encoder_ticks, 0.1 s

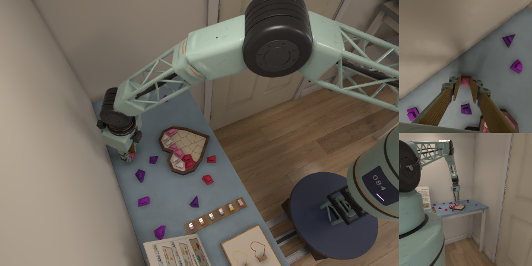R joints 31 66 66 -3 40 16, 915 -537 34, 10 -10 -99, -70 -71 0, 31. Torso joints 201. Base. Camera 860 -7 986, -22 -45 -87, -90 43 1
2397,2800,2802,2016,2503,2230,31,201,0,0,2048

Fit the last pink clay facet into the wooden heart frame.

2397,2799,2803,2016,2502,2230,16,202,0,0,2048
